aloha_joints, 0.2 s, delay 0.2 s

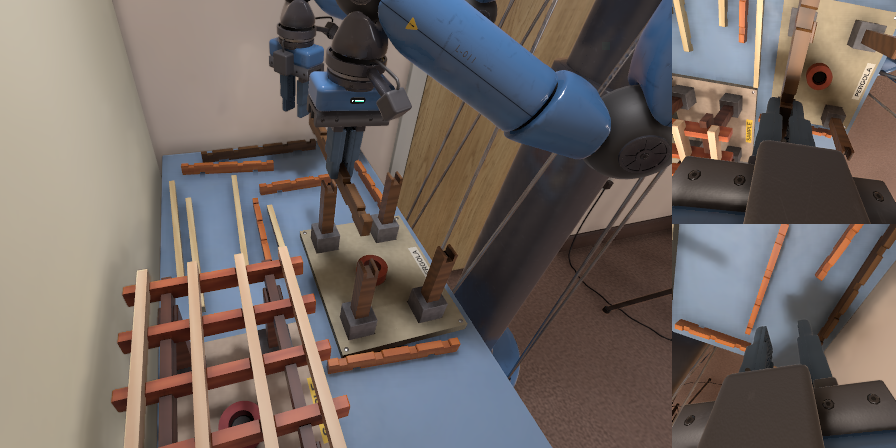R joints 8 -13 118 0 -105 -44, 346 -253 939, 0 1 -100, 59 -81 -1, 29. L joints -33 -4 120 -2 -113 -59, 354 45 996, 5 0 -100, -100 3 -5, 10. Torso joints 816. Base. Camera 515 464 1299, -27 -69 -68, -95 30 8
[-0.577, -0.071, 2.088, -0.028, -1.976, -1.032, 0.11, 0.147, -0.233, 2.057, 0.009, -1.825, -0.774, 0.30, 0.816, 0.000, 0.000, 0.000]

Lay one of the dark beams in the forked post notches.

[-0.663, -0.340, 2.282, -0.011, -1.927, -0.917, 0.00, 0.329, -0.101, 1.832, -0.003, -1.730, -0.655, 0.30, 0.816, 0.000, 0.000, 0.000]
